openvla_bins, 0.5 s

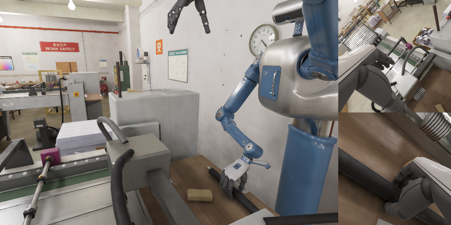R 384 473 1073, 0 96 28, -93 10 -35, 44, tips 21 32 177, 30 97 178, 6 97 178, -18 98 173, -39 101 155. L 93 -376 828, 1 96 27, 100 -2 4, 136, tips 21 16 175, 30 -148 177, 6 -149 178, -18 -150 173, -40 -147 146. Camera 1725, -1 -96 -27

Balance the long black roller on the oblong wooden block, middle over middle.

129 129 128 130 128 127 71 128 131 128 128 131 128 128 129 128 128 130 128 128 123 128 128 128 128 128 128 128 255 128 128 128 128 128 128 128 128 128 128 128 128 128 128 128
